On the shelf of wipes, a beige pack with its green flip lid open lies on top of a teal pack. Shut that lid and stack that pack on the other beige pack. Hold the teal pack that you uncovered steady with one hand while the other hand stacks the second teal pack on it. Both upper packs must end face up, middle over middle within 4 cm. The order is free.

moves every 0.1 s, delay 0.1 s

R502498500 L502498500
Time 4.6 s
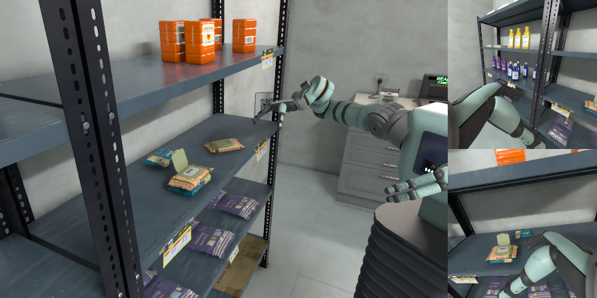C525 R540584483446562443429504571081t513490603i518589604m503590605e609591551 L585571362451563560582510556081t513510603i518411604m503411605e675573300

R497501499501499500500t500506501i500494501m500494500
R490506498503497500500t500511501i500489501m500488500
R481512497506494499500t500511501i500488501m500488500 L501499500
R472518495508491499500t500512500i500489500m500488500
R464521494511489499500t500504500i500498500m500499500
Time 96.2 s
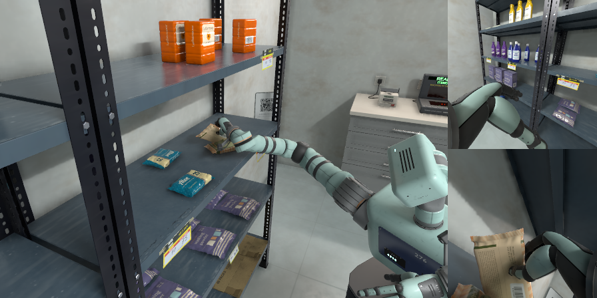C525 R498615551461554574477416549009t514523605i518549607m504540603e586635535 L585631363451564560582510556081t513510603i518411604m503411605e665629290

hold
hold
hold
R503497499501501499500
R505496499501502499500
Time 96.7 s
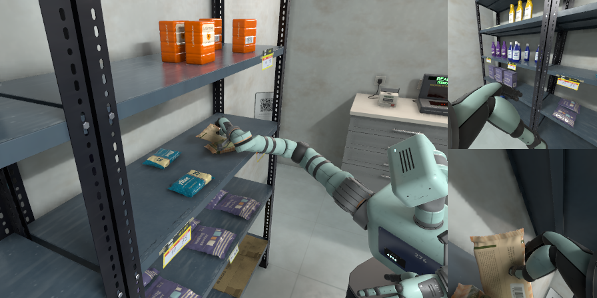C525 R498615551462554575477416549009t514523605i518549607m504540603e586635535 L585631363451564560582510556081t513510603i518411604m503411605e665629290

R507496498501503499500
R509495498502503498500
R511495498502504498500
R512497498502505498500
R512500497502505498500
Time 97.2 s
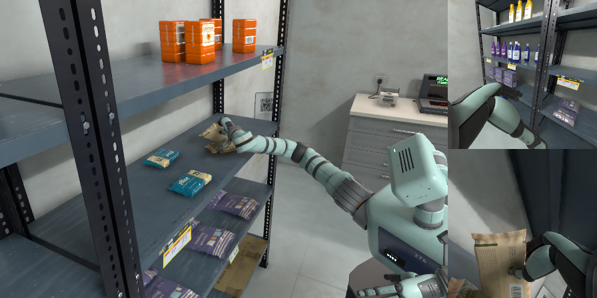C525 R501614550468553578478415549009t514523605i518549607m504540603e586635535 L585631363451564560582510556081t513510603i518411604m503411605e665629290

R511502496502505497500
R510504496501504498500
R508507496500503498500
R507509496e499504500
R505510497500501499500e499505500
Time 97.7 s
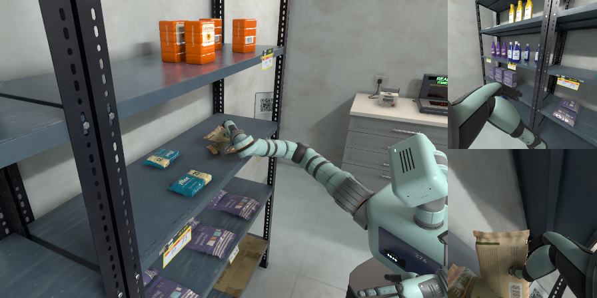C525 R506617548476552582478415548009t514524605i518550607m503541604e586636535 L585631362451563560582510556081t513510603i518411604m503411605e665629290

R503511498499501499500i499487496e499504500
R502511498
R501510498
R500509499
R500506500
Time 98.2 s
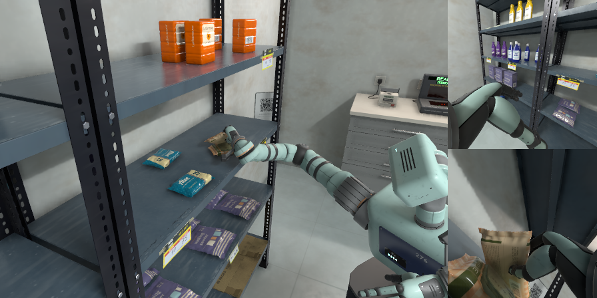C525 R508623547477553582478415548010t515524605i518553608m504540603e586638536 L585631362451563560582510556081t513510603i518411604m503411605e665629290

hold
hold
hold
hold
hold
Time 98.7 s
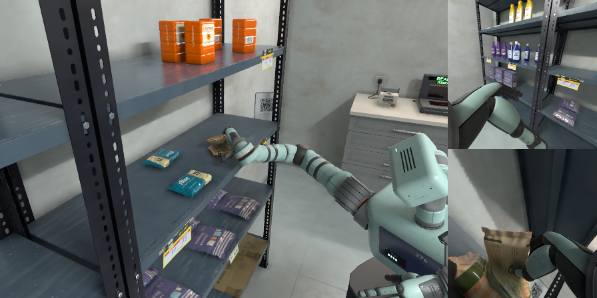C525 R507624546478553582478415548008t515525605i518553608m504538602e586638536 L585631362451563560582510556081t513510603i518411604m503411605e665629290

hold
hold
hold
hold
hold
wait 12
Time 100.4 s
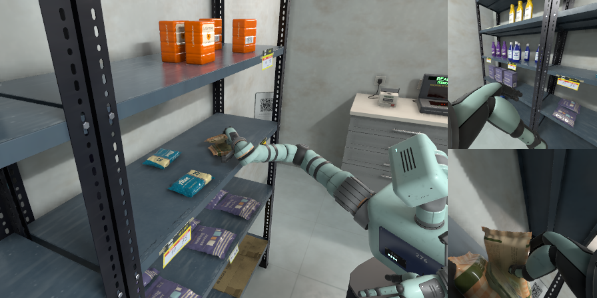C525 R508624546478553582478415548009t515525605i518553608m504538602e586638536 L585631362451563560582510556081t513510603i518411604m503411605e665629290

hold
hold
hold
hold
hold
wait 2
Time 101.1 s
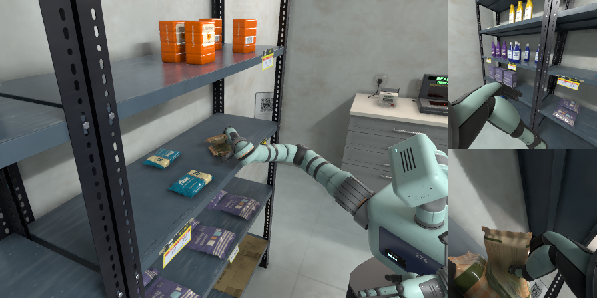C525 R508624546478553582478415548009t515525605i518553608m504539602e586638536 L585631362451563560582510556081t513510603i518411604m503411605e665629290

hold
hold
hold
hold
hold
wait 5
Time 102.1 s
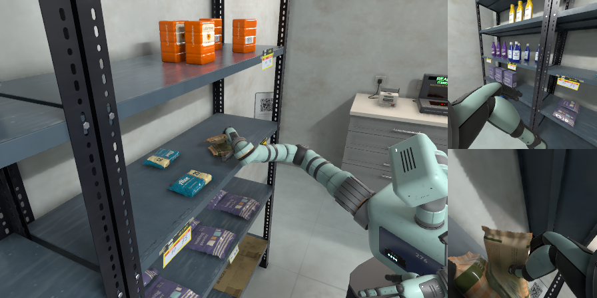C525 R508624546478553582478415548009t515525605i518553608m504539602e586638536 L585631362451563560582510556081t513510603i518411604m503411605e665629290

hold
hold
hold
hold
hold
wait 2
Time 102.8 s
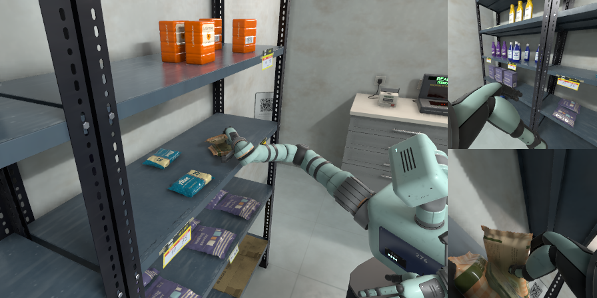C525 R508624546478553582478415548009t515525605i518553608m504539603e586638536 L585631362451563560582510556081t513510603i518411604m503411605e665629290

hold
hold
hold
hold
hold
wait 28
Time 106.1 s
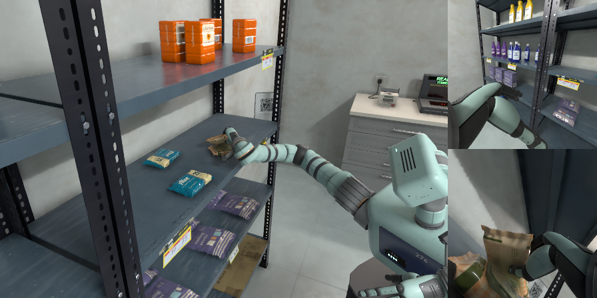C525 R508624546478553582478415549009t515525605i518553608m504539603e586638536 L585631362451563560582510556081t513510603i518411604m503411605e665629290

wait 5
R500501501
hold
hold
hold
hold
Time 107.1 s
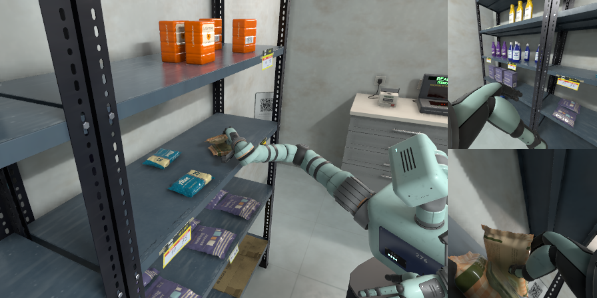C525 R508624546478553582478415548009t515525605i518553608m504539603e586638536 L585631362451563560582510556081t513510603i518411604m503411605e665629290

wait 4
R500501501498499499500
R500502500497499499500t498508498i499489497m500506502
R500502500496500499500t497497499i499502498m500514502
R500501499496500499500t497489500i500510498m499524503
R501499499497500499500t498488499i500513498m500522503e498496499
R501498500497500498500t499490499i499512498m500519503e499492499
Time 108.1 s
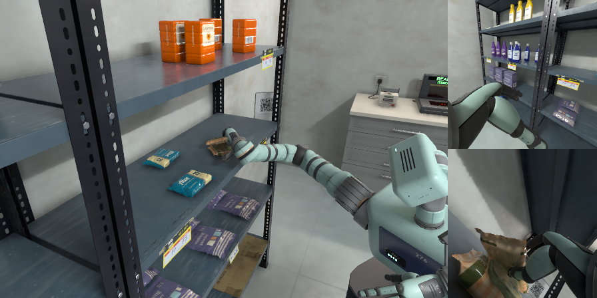C525 R508625546478557579476418552021t514519605i518558607m504548602e586638535 L585631362451563560582510556081t513510603i518411604m503411605e665629290

R501497501496500498500t500495499i499505499m500520503
R501497500497500499500m500508500
R501497500498500500500t500496500m500502500
R501497500498499500500
hold
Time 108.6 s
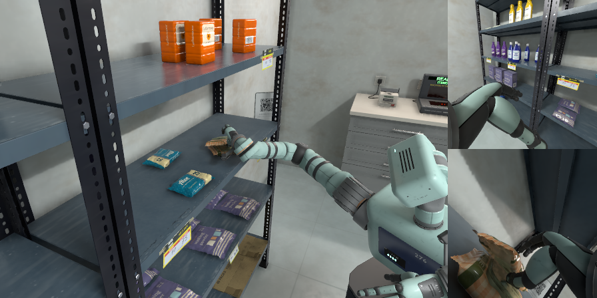C525 R508624546480562576474422556044t513512604i518568605m503569605e585637535 L585631363451564560582510556081t513510603i518411604m503411605e665629290

Rm500499500
hold
R502498499t499498501
hold
hold
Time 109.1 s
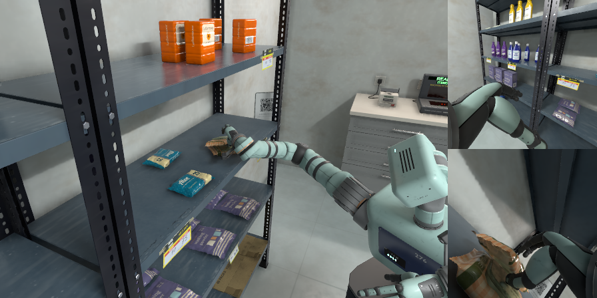C525 R508624545480562575473422557044t513511604i518568605m503567605e586637535 L585631363451564560582510556081t513510603i518411604m503411605e665629290

hold
hold
Rt499499500
hold
hold
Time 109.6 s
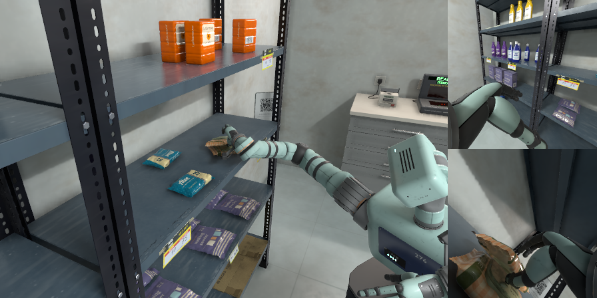C525 R508624545479562575473422557044t513511605i518568605m503567605e586637535 L585631362451563560582510556081t513510603i518411604m503411605e665629290

hold
Rt499499499
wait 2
Rt500499500
hold
R501498500
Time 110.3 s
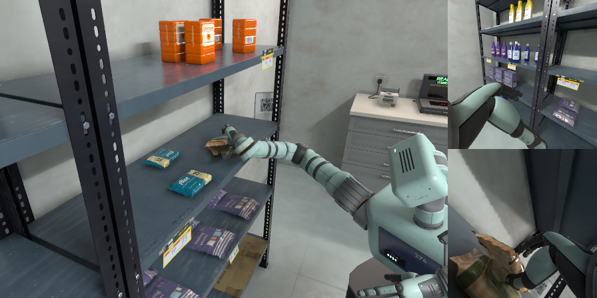C525 R508624545480562575473422557044t512511604i518568605m503567605e586637535 L585631363451563560582510556081t513510603i518411604m503411605e665629290

hold
hold
hold
Rt501500500
hold
hold
hold
Rt501501500
hold
Rt501501501
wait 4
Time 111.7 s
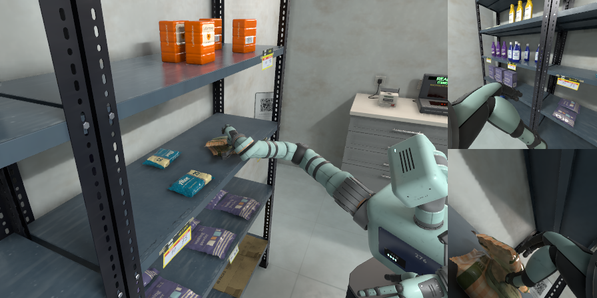C525 R508624545480562575473422557043t513512605i518568605m503567605e585637535 L585631362451563560582510556081t513510603i518411604m503411605e665629290

hold
Rt500500499
hold
hold
Rt499500500
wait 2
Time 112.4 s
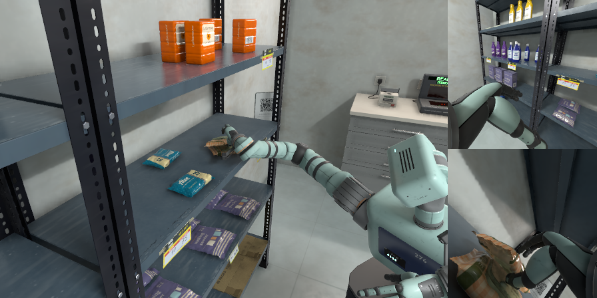C525 R508624545480562575473422557044t513511604i518568605m503567605e586637535 L585631363451564560582510556081t513510603i518411604m503411605e665629290

hold
hold
hold
hold
hold
hold
hold
hold
hold
hold
Rt501500500
hold
hold
hold
Rt500501500
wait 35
Rt499500500
hold
hold
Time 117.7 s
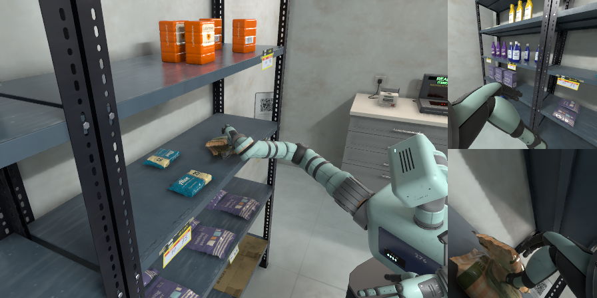C525 R508624545480562575473422557044t512511604i518568605m503567605e586637535 L585631363451564560582510556081t513510603i518411604m503411605e665629290

hold
hold
hold
Rt501500500
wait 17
Rt501501500
hold
hold
hold
hold
hold
hold
hold
hold
hold
hold
hold
hold
hold
hold
hold
Rt499500500
hold
hold
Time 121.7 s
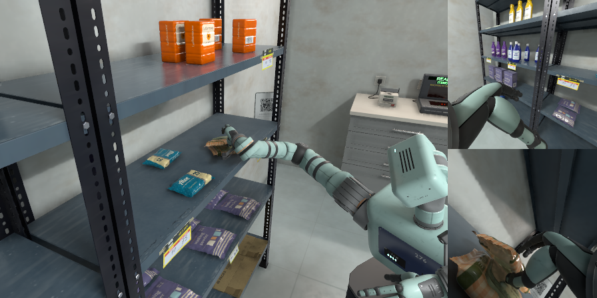C525 R508624545480562575473422557044t513511605i518568605m503567605e586637535 L585631363451564560582510556081t513510603i518411604m503411605e665629290

R505497498498499499500
R509496495495497499500
R511495493494496499500
R511496492494496498500
R511496491493495498500e503499501
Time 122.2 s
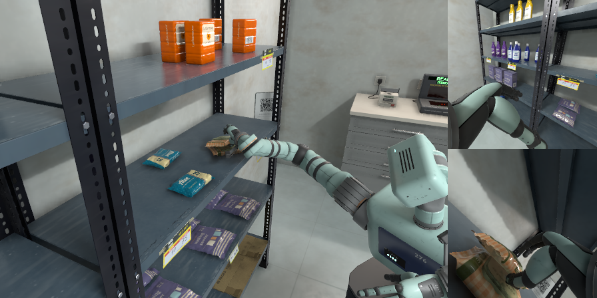C525 R510624544478567571470426560044t512511605i518568605m503567605e587638536 L585631363451564560582510556081t513510603i518411604m503411605e665629290

R510494491492494498500e506494502
R507486492490492498500e502491500
R503477492488489497500e497490498
R500472493488488497500e494490497
R499473494489488498500e492490496
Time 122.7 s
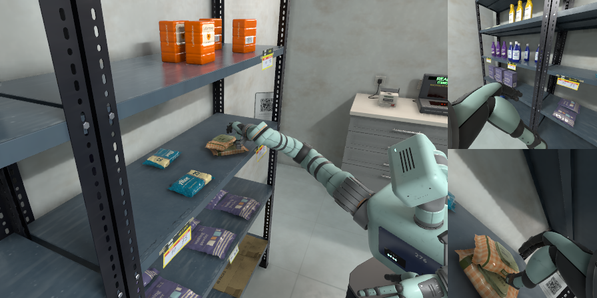C525 R514618538472579554457439567044t512511605i518568605m503567605e589636536 L585631363451563560582510556081t513510603i518411604m503411605e665629290

R499479496492491498500
R500485498495494499500
R501492499
hold
R501498499500500500500
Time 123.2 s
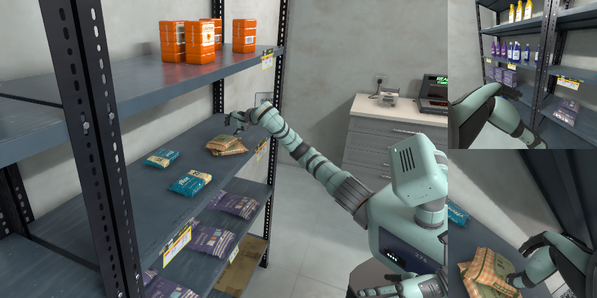C525 R513610536468587539445450567044t512511605i518568605m503567605e586633535 L585631363451563560582510556081t513510603i518411604m503411605e665629290

hold
hold
hold
R502498500
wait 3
R497500491499500500500t500503500i500497500m500497500
R492501480498499501500t500505500i500495500m500495500
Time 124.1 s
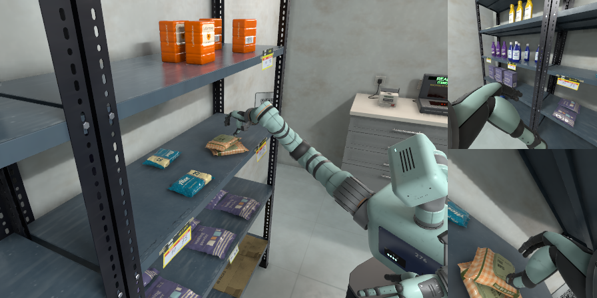C525 R512610536468587539445450567044t512511605i518568605m503567605e586633535 L585631363451564560582510556081t513510603i518411604m503411605e665629290

R487502468498498501500i500495500m500495500
R483503459497497501500t500505500i500495500m500495500
R481504454496497502500t500504500i500495500m500495500
R480505453495497502500t500504500i500495500m500495500
R480505452495497502500t500504500i500495500m500495500
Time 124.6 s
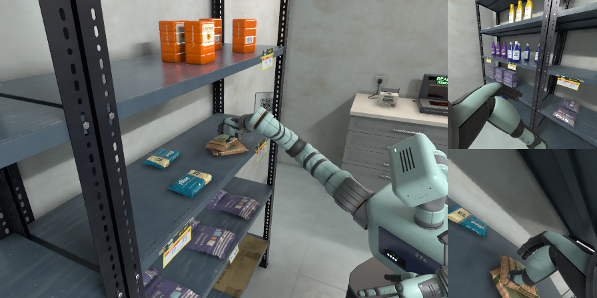C525 R504612518466588533444452568031t512517605i518561605m504560605e579626530 L585631362451564560582510556081t513510603i518411604m503411605e665629290

R480504452496497502500t500504500i500495500m500495500
R480504453496497502500t500505500i500495500m500495500
R480505452495497501500t500505500i500495500m500495500
R480505452495497501500t500505500i500495500m500495500
R480504453496497502500t500505500i500494500m500495500e479485470
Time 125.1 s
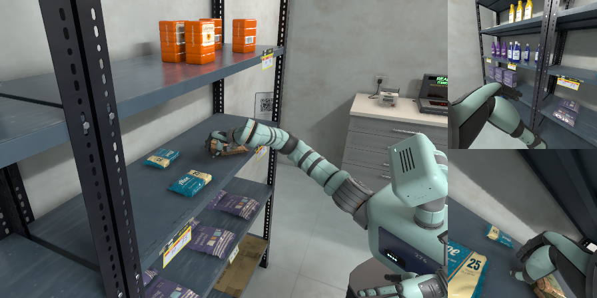C525 R492616491462589524442457569017t513523605i517553605m504553605e566617518 L585631362451564560582510556081t513510603i518411604m503411605e665629290

R481504455496497502500t500505500i500494500m500495500
R484503459496497502500t500505500i500494500m500495500
R488502469497497502500t500505500i500494500m500495500
R492501480498498502500t500505500m500495500
R497500491t500505500
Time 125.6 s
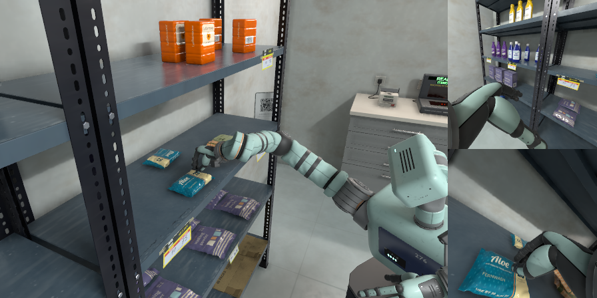C525 R482619467459590516439460569002t513530605i518545606m504545605e557611503 L585631362451563560582510556081t513510603i518411604m503411605e665629290

Rt500502499i500497499m500499499
Rt501511496i499492497m500496498
Rt503523490i498484493m500492496
R500499501t503524489i498484492
R496505503t502514494i499489495m501496498
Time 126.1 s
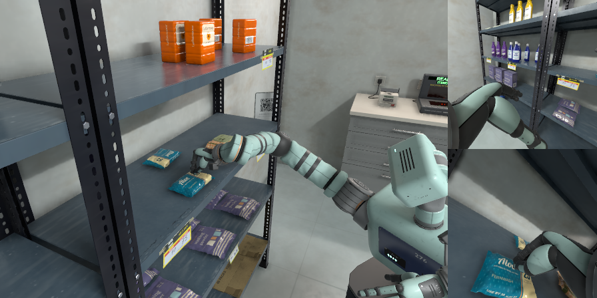C525 R481619465458589515439460569000t512536604i518542605m503540604e556611501 L585631362451563560582510556081t513510603i518411604m503411605e665629290

R492511505t501500500i499499500m501501501
R489516507499500499500t501497501i499502501m501502501
R489519508t500499500i499501500
R493520505i500499499
R498518500500499500500t501502499i500497499m500499500
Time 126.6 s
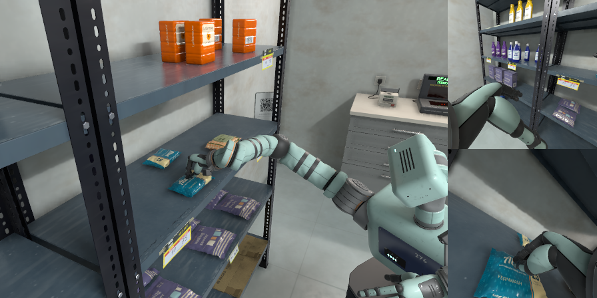C525 R476627467459590514439461569000t512536604i518543606m503541605e555614502 L585631362451563560582510556081t513510603i518411604m503411605e665629290

R503511491500495501500
R506504482500490500500t501507498i499491497m500496499
R507502475500486500500t503519491i497482492m501491496
R508502471500483500500t505530481i495475485m501487492
R508502470500483499500t506530481i495477486
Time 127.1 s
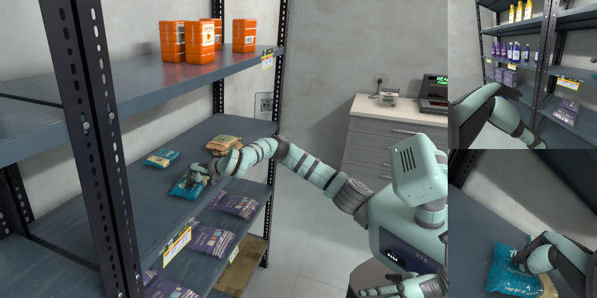C525 R477632461456590509431460560000t511540603i519539605m503541605e555615504 L585631362451563560582510556081t513510603i518411604m503411605e665629290

R508501470499483499500
R508498472499484500500
R506494477499486500500e500497498
R501484487500491500500e500494496
R498473497
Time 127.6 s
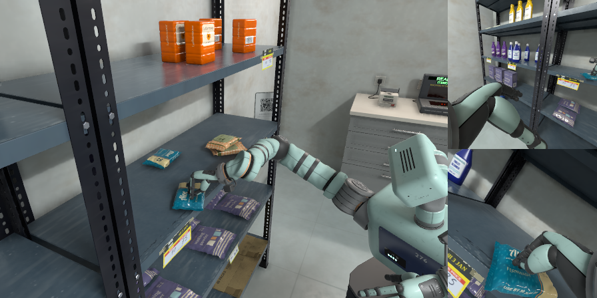C525 R481631446456590496416461537000t511542602i518536603m504541605e555615504 L585631362451563560582510556081t513510603i518411604m503411605e665629290

R498473502
R499480502
R500488501
Rt504513494i499493496m500494497
hold
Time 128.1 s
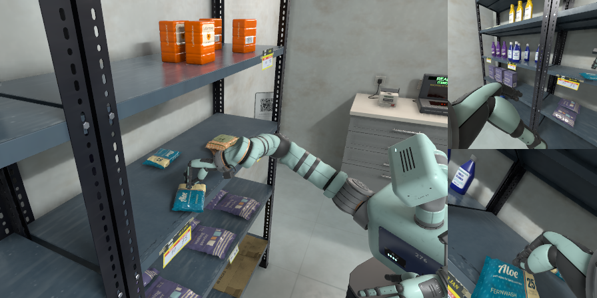C525 R479621445456590495415461535000t511542602i518536603m504541605e555613502 L585631362451563560582510556081t513510603i518411604m503411605e665629290

Rt503514493
Rt505518490i501488494m501492496
Rt504511493i502493497m500494497
Rt502503498i503499500m500497499
Rt500496500i502504501m500500501
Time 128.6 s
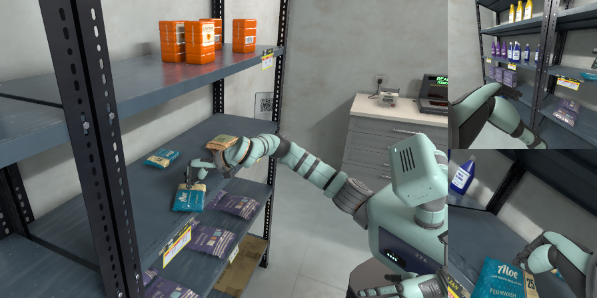C525 R479621445456590495415461535000t511543601i519536603m502541605e555613502 L585631362451563560582510556081t513510603i518411604m503411605e665629290

Ri500505502m501501501
Rt499496501i500503501m501500500
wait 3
Ri501502501
Rt498497500
hold
R499498507
R496498516i501502501
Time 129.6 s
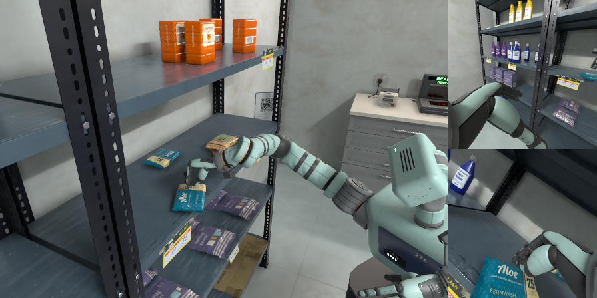C525 R479621445456590495415461535000t512541601i520540605m503541605e555613502 L585631362451563560582510556081t513510603i518411604m503411605e665629290

R492498528500501499500t497497501
R488497540500502499500
R485497546500502500500
R485497548501502500500
R485497549501502500500
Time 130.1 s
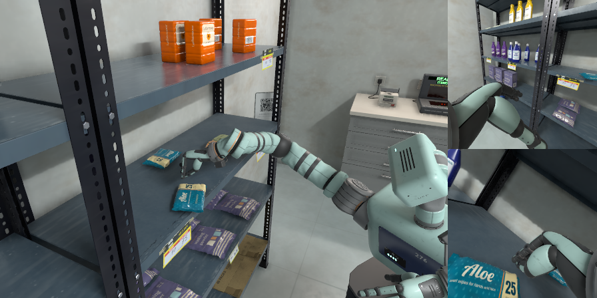C525 R474621460457590495415462536000t511540601i520540605m503541605e559616509 L585631362451563560582510556081t513510603i518411604m503411605e665629290

R484497549501502500500t497497500i501502501
R485497549501502500500
R485497549501502500500
R485497549501502500500
R485497548501502500500
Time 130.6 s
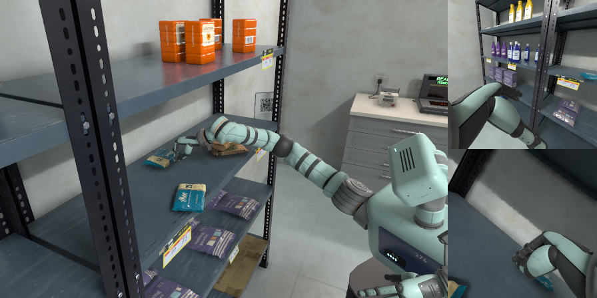C525 R463620490458591498416462539000t512539600i521541605m503541605e562618515 L585631362451563560582510556081t513510603i518411604m503411605e665629290

R485497546501502500500e496497494
R486497542501502500500
R490496533501502501500i500499500
R494497523501502501500m501500500
R497497512
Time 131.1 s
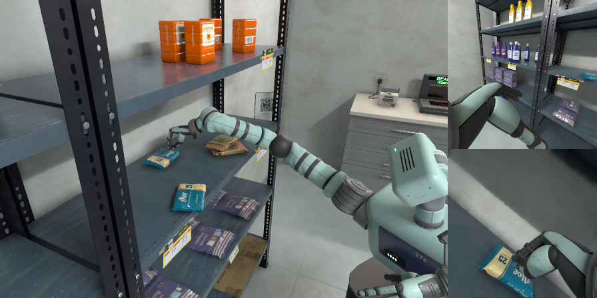C525 R454620514459591501417462541000t512539600i522542606m503541605e560618512 L585631363451564560582510556081t513510603i518411604m503411605e665629290

R500498504
hold
hold
Ri499500500
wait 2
R502497498i500499500
hold
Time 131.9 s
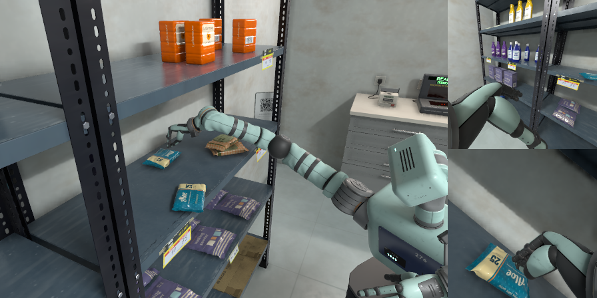C525 R453620517459591502418462542000t512538600i521541605m504540605e559618511 L585631363451564560582510556081t513510603i518411604m503411605e665629290

hold
Lt506503499i500496498m500496499
Lt516512494i502490495m500484495
Ri499499500 Lt515516492i502492497m500482494
Lt512513492i502492496m500485494
Lt511508494i501492496m500490496
